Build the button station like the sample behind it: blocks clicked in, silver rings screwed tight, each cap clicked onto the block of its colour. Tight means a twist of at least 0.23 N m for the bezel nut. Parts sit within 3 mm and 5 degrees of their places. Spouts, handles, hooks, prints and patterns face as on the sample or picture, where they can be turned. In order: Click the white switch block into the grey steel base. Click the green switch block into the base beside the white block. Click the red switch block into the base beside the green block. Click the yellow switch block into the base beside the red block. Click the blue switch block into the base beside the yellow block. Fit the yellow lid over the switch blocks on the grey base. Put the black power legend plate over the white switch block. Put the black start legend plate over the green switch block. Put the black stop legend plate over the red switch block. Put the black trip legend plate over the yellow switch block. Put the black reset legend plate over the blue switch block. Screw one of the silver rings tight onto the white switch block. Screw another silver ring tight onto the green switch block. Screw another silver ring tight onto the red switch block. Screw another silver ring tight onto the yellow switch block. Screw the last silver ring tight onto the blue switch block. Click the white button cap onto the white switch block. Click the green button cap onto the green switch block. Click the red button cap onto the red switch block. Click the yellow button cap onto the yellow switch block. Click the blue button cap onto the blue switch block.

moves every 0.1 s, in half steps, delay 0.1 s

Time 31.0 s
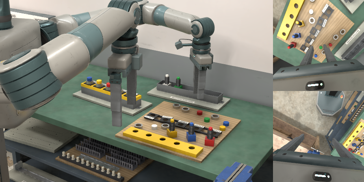C522 R493631524500600500525500597128e449579453 L561674653500600500485500599044e499604716

L519502357500542498500e564498395
L519506359500540498500e563500387
L517516363500540498500e557504387
L516530375498536500500e548514394
L513540399498530500500
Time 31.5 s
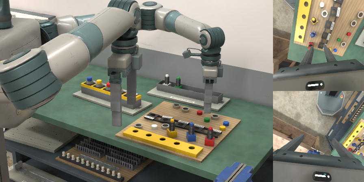C522 R493631524500600500525500597128e449578453 L566677621500600500518500598044e515604690

L508544436
L503538468500510498500
L499524490
hold
hold
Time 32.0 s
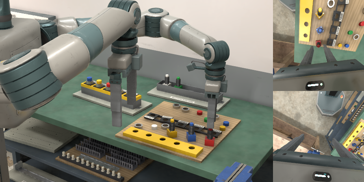C522 R493631524500600500525500597128e449578453 L567684613500600500526500597044e518608682

hold
L498510502
L498526502
L498548502498502500500
L498564502
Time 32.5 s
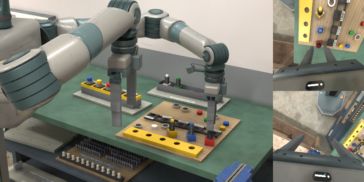C522 R493631524500600500525500597128e449578453 L567687613500600500526500597044e518609682

L498568502
L498562502500500500500
L498548500
L498532500
L498518500
